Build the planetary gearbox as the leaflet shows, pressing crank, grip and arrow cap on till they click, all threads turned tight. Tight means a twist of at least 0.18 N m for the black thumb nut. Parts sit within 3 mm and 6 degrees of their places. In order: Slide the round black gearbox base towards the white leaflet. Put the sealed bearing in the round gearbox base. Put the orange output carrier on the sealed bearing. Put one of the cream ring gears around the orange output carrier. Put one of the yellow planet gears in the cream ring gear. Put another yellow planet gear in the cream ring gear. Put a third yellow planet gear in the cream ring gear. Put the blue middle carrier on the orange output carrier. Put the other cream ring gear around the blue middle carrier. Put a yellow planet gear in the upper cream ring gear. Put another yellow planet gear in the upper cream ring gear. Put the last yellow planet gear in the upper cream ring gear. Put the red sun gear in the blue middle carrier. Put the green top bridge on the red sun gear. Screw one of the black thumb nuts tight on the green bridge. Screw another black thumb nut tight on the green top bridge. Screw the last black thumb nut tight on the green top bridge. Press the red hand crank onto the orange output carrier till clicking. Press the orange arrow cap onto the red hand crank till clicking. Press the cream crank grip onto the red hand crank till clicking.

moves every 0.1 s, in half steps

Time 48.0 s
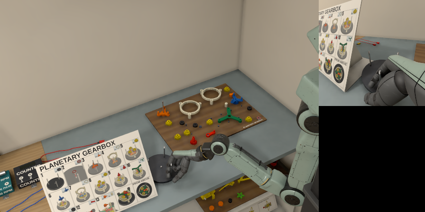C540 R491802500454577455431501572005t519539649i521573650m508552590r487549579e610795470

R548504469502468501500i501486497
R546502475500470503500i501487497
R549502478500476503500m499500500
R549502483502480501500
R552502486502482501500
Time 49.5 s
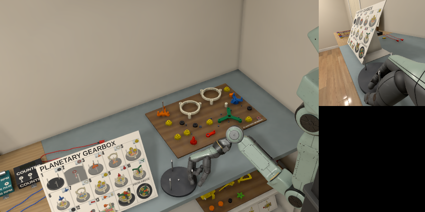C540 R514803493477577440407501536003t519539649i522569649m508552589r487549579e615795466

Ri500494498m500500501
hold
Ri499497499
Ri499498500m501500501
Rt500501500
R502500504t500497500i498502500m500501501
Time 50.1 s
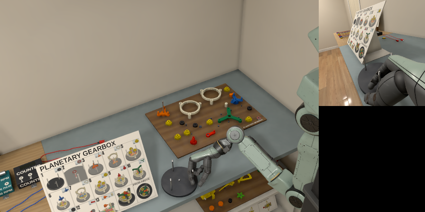C540 R515803493477577440407500537003t519539649i521570650m508552589r487549579e615795465

R502498507t500494500i497507499m500501501
R501498508t500490500i496511499
R500498510t500489500i496515499
Rt500491500i498512501m499499499
Ri499507501
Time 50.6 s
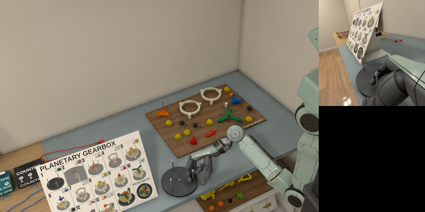C540 R515802494476577440407500537024t519527649i520586649m508553590r487549579e615795466

R500500500
hold
hold
R500496500
R500484500e500484500
R500468500e500466500
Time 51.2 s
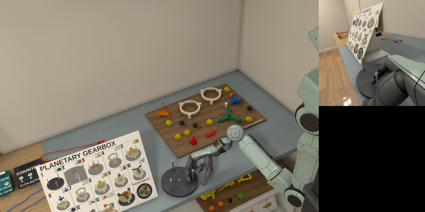C540 R515801494476577440407500537027t519524649i519588650m508552589r487549579e614794466

R500456500e499458502
R500448500e496460505
R500452500e498460503
R500460500e500460500
R500460500e500460500
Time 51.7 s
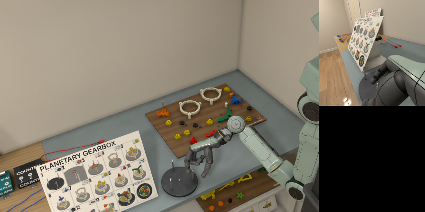C540 R515788495476577440407500537027t519524649i519588650m508552589r487549579e614783467

R500462500e500460500
R500462500e500460500
R500462500e500460500
R500464500e501460498
R500474500e504460495
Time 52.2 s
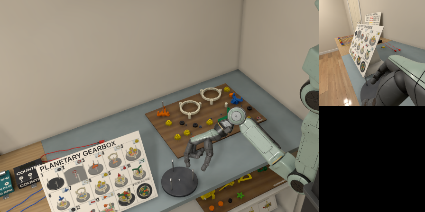C540 R515777495476577440407500537027t519524649i519588650m508552589r487549579e614772466

R500488500
hold
hold
hold
hold
Rt501499500i500501500
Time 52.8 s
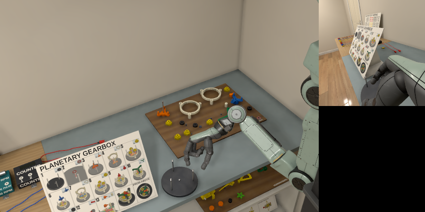C540 R515776495476577440407500537027t519524649i519588650m508552589r487549579e614769466

Rt500492501i499510501
Rt500479501i499523501
Rt500470500i500527500
Rt500472498i501525497
hold
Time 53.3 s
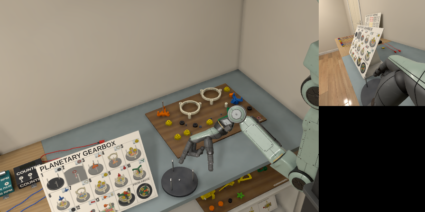C540 R515776495476577440407500537077t519491649i519622649m507552589r487549579e614769466

hold
hold
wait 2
R521492522501502498500t501507501i500497501
R545488549505502497500t501510501i500493501
R563492571512504494500t500512501i500490501
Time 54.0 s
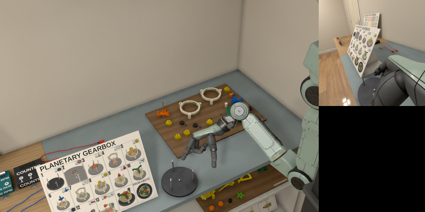C540 R519774500476578442407500538073t520494649i520620650m507552589r487549579e614769466

R576502584519506489500t500510500i500490500
R582508589520506488500t500510500i500491500
R581508591519506489500t500510499i500491500
R581508591517506491500t500510495i500490497
R581508591517504488500t501511487i500489491
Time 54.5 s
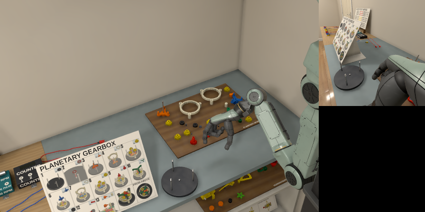C540 R541776524479588457410500544047t520511647i520603649m507552589r487549579e611769470

R581508591517504488500t502510483i501490486
R584510590517506488500i502491484
R584508590519506489500t501506492i502492490
R581508591519504489500t500507497i501492496
R581508591517506488500t500504498i500497499
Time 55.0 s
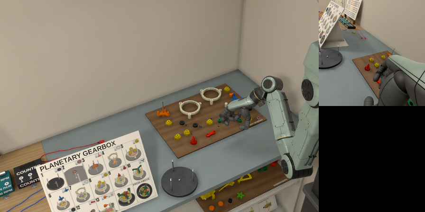C540 R564779550485595473412500548025t522525629i522586631m507552589r487549579e610768481

R583510592517506488500i501496500
R583510592519506489500
R582508589519506489500t500502500
R582508589519506489500i500497499
R581512591519506489500t501510498i501490496m500500497r500500498
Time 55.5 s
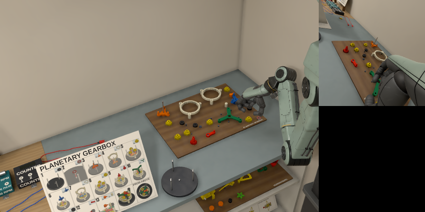C540 R586782575492599489415500553020t522528629i523582630m507552589r487549579e614766494

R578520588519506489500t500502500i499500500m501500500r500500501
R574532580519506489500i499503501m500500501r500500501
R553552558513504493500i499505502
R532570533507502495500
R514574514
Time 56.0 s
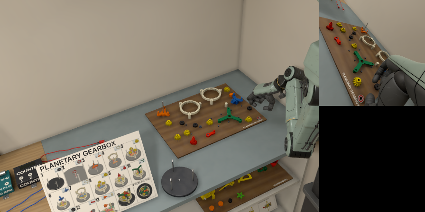C540 R603794594498600500417499556018t522530629i523582631m508552589r487549580e618764500

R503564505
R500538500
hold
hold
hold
